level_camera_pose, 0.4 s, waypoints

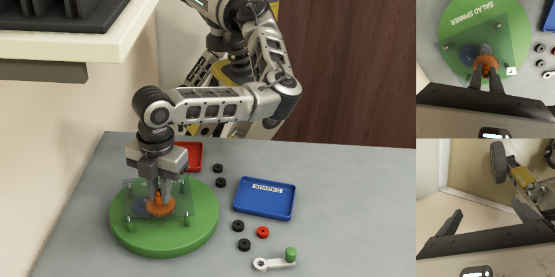R -88 1073 1535, 0 100 0, 45 0 -89, 110. L -94 602 653, 0 100 1, 91 0 -43, 16. Base. Camera 1532, 0 58 82, 100 0 0
R478768634500600500545500411110 L476651413500600501591500457016 B500500500

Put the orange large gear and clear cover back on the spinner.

L476653413499600501590501457000
